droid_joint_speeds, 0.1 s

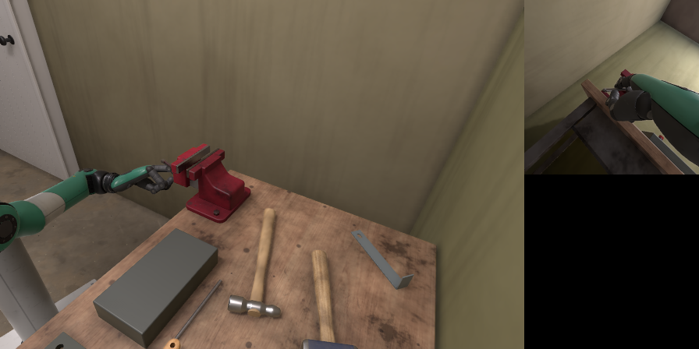R joints -126 -6 81 -95 -97 87, 104 415 850, 83 28 -47, 32 46 83, 0, tips 45 96 117, 37 154 141, 7 50 80. Camera 761 -14 1454, -48 68 -55, 78 62 8

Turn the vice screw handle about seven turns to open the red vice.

[-0.30, -0.40, 0.39, 0.08, -0.29, -0.01, 1.00, 0.000, 0.000, 0.000, 0.025, -0.041, 0.015, 0.000, 0.000, 0.000]
